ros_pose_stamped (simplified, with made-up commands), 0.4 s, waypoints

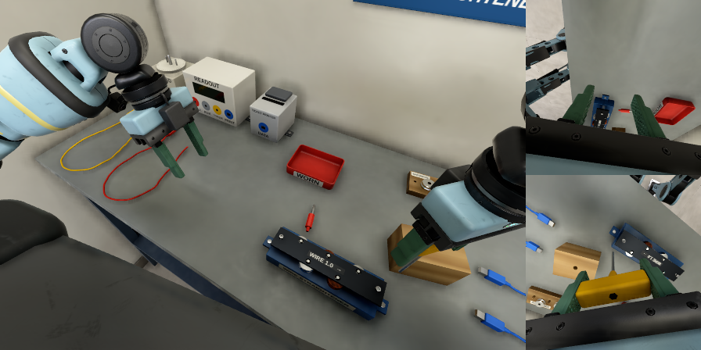R 374 -132 183, -1 2 -100, -58 81 2, 75. L 419 270 157, -7 -34 -94, 98 -18 0, 56. Base. Camera 175 28 484, 61 23 -76, 36 -93 0
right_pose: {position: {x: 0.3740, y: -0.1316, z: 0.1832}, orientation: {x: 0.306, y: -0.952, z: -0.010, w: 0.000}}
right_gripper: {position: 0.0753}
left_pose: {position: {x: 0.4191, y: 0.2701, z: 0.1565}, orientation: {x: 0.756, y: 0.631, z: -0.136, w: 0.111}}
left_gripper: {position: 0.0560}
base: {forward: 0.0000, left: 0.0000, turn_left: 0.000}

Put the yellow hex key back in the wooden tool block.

right_pose: {position: {x: 0.4035, y: -0.1575, z: 0.1915}, orientation: {x: -0.081, y: -0.997, z: -0.007, w: -0.002}}
right_gripper: {position: 0.0636}
left_pose: {position: {x: 0.4192, y: 0.2700, z: 0.1551}, orientation: {x: 0.757, y: 0.629, z: -0.137, w: 0.112}}
base: {forward: -0.0001, left: 0.0000, turn_left: 0.000}
